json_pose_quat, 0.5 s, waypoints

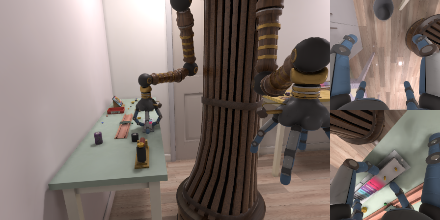R 316 -337 19, 0 0 -100, 73 -69 0, 48, tips 0 -35 164, 141 0 162, 0 33 164, -139 0 164. L 492 466 147, 0 0 -100, 0 -100 0, 195, tips 0 110 179, 110 0 179, 0 -110 179, -110 0 179. Base. Camera 1095 537 445, -70 -65 -27, -67 74 -4
{"right": {"position": [0.316, -0.337, 0.019], "rotation": [0.002, 0.918, 0.396, -0.001], "gripper": 0.048, "thumb": [0.000, -0.035, 0.164], "index": [0.141, 0.000, 0.162], "middle": [0.000, 0.033, 0.164], "ring": [-0.139, 0.000, 0.164]}, "left": {"position": [0.492, 0.466, 0.147], "rotation": [0.000, 1.000, 0.000, -0.001], "gripper": 0.195, "thumb": [0.000, 0.110, 0.179], "index": [0.110, 0.000, 0.179], "middle": [0.000, -0.110, 0.179], "ring": [-0.110, 0.000, 0.179]}, "base": [0.000, 0.000, 0.000]}

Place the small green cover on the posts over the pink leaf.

{"right": {"position": [0.316, -0.339, 0.032], "rotation": [0.002, 0.922, 0.388, -0.002], "gripper": 0.049, "thumb": [0.000, -0.033, 0.164], "index": [0.146, 0.000, 0.158], "middle": [0.000, 0.035, 0.164], "ring": [-0.145, 0.000, 0.159]}, "left": {"position": [0.492, 0.466, 0.146]}}
